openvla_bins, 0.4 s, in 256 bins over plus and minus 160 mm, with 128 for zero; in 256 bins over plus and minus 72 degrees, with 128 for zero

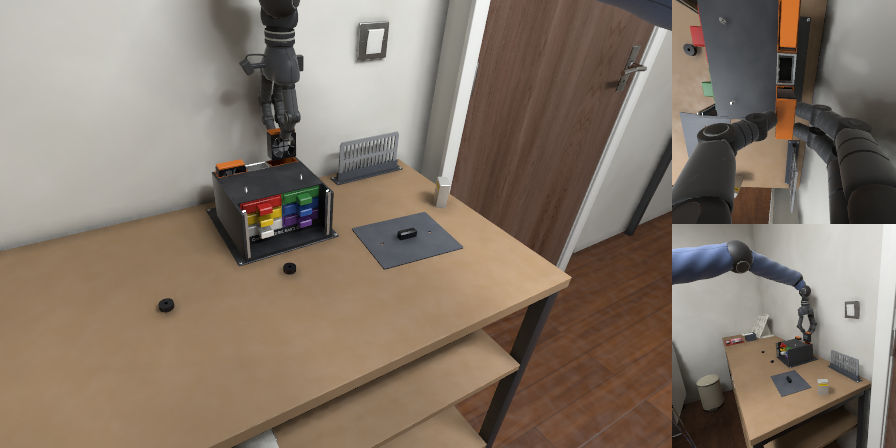R -120 -211 992, -5 82 56, -49 -51 71, 18, tips 0 -19 176, 15 22 178, -15 22 178. Base. Camera 1388, 4 -83 -56

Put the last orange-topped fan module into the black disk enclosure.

127 151 143 128 128 128 6 128 128 128 128 128 128 128 128 128 128 128 128
